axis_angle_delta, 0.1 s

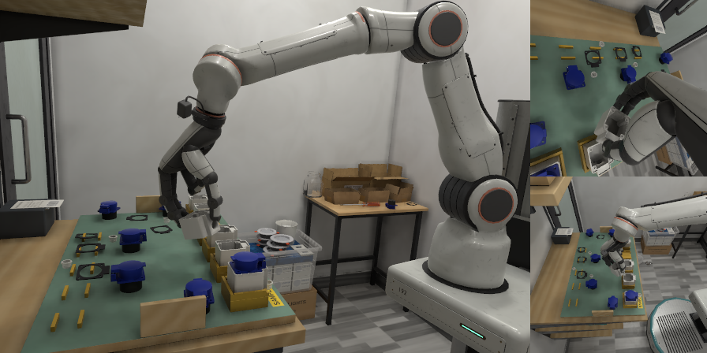R 589 -265 145, -24 20 -95, 51 -81 -30, 62, tips 21 24 177, 33 108 178, 9 108 177, -14 57 83, -30 58 75. Base. Camera 835 445 380, -48 -85 -19, -87 48 5

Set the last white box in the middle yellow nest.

position: -2.2 -3.7 0.0; rotation: 0.46 -0.04 0.88 13.0; gripper: 4.7; thumb: 0.1 1.7 -0.2; index: -0.1 -0.9 -0.1; middle: 0.0 -0.8 -0.2; ring: 0.0 0.1 -0.2; little: 0.0 0.1 -0.2
